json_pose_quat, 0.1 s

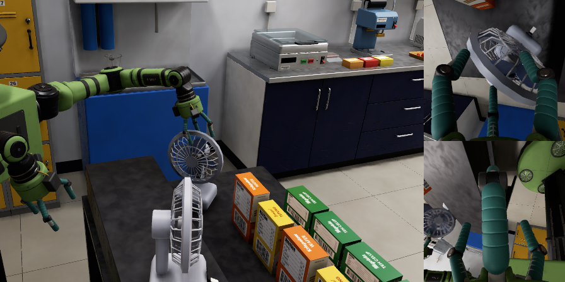R 364 -93 1056, 15 34 -93, -31 -87 -37, 100. L 496 510 1040, 38 2 -92, -41 -89 -19, 80. Camera 1029 -777 1716, -32 84 -44, 92 38 5
{"right": {"position": [0.364, -0.093, 1.056], "rotation": [0.184, -0.967, 0.172, -0.047], "gripper": 0.100}, "left": {"position": [0.496, 0.510, 1.040], "rotation": [0.056, -0.954, 0.227, -0.188], "gripper": 0.080}}

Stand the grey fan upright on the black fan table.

{"right": {"position": [0.363, -0.094, 1.057], "rotation": [0.184, -0.967, 0.171, -0.047]}, "left": {"position": [0.495, 0.510, 1.043], "rotation": [0.057, -0.954, 0.228, -0.188], "gripper": 0.060}}
